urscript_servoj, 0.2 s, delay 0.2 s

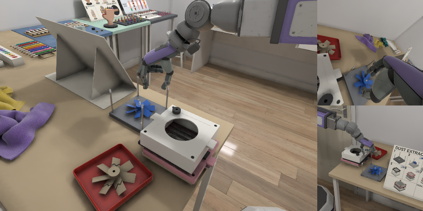R joints 0 82 47 19 -49 -34, 665 63 916, 0 -1 -100, 90 43 -1, 41, tips 15 20 122, 24 75 123, 6 75 123, -9 31 79, -18 32 71. Torso joints 695. Base. Camera 391 517 1216, 40 -71 -58, -85 -52 5
servoj([-0.0058, 1.4244, 0.047, 0.3325, -0.8561, -0.5892])
rq_move(144)
set_thumb([0.015, 0.020, 0.122])
set_index([0.024, 0.075, 0.123])
set_middle([0.006, 0.075, 0.123])
set_ring([-0.009, 0.031, 0.079])
set_little([-0.018, 0.032, 0.071])
set_torso([0.695])
set_base([0.000, 0.000, 0.0000])

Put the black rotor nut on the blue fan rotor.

servoj([0.0654, 1.4367, 0.056, 0.6504, -1.3238, -1.4640])
rq_move(143)
set_index([0.023, 0.075, 0.123])
set_middle([0.007, 0.075, 0.123])
set_ring([-0.009, 0.032, 0.078])
set_base([0.000, 0.000, 0.0005])
